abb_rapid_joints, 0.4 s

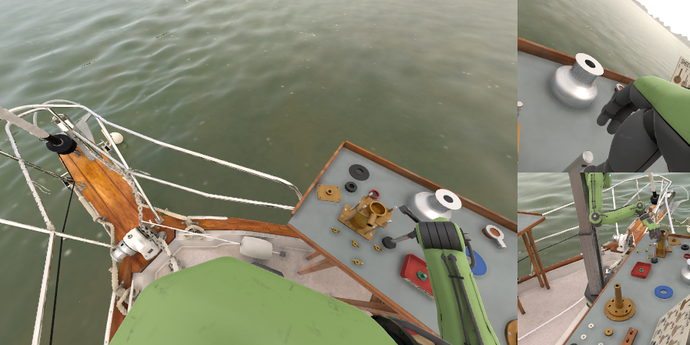R joints -6 41 114 -83 66, 445 -434 178, 10 -12 -99, 60 -78 16, 50, tips 15 15 124, 24 80 126, 6 78 125, -10 40 66. Torso joints 920. Base. Camera 116 24 772, 52 19 -83, 34 -94 0
MoveAbsJ [-5.6,41.4,113.6,-83.4,66.1], vmax, fine, tool0;
g_MoveTo 49.6;
Set_thumb [15.3,14.6,124.4];
Set_index [24.0,80.2,125.5];
Set_middle [6.1,78.1,125.4];
Set_ring [-9.7,39.8,65.8];
Set_torso [919.9];
Set_base [0.0,0.0,0.0];

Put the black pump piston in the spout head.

MoveAbsJ [-8.9,40.6,109.8,-73.1,63.1], vmax, fine, tool0;
g_MoveTo 40.3;
Set_thumb [15.3,19.3,124.4];
Set_index [23.9,74.2,125.3];
Set_middle [6.1,74.1,125.4];
Set_ring [-9.8,40.2,65.2];
Set_base [-0.1,0.0,0.0];
